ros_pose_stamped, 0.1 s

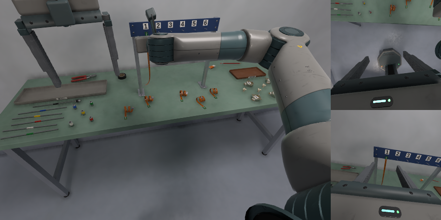R 778 -235 385, 96 -18 -22, -18 -98 1, 80. L 522 11 409, 0 0 -100, 0 -100 0, 128. Camera 132 -33 612, 67 -28 -69, -39 -92 0
right_pose: {position: {x: 0.7782, y: -0.2351, z: 0.3854}, orientation: {x: 0.777, y: -0.069, z: 0.623, w: 0.060}}
right_gripper: {position: 0.0800}
left_pose: {position: {x: 0.5224, y: 0.0112, z: 0.4094}, orientation: {x: -1.000, y: 0.000, z: 0.001, w: 0.001}}
left_gripper: {position: 0.1280}

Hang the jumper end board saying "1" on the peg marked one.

finished: true
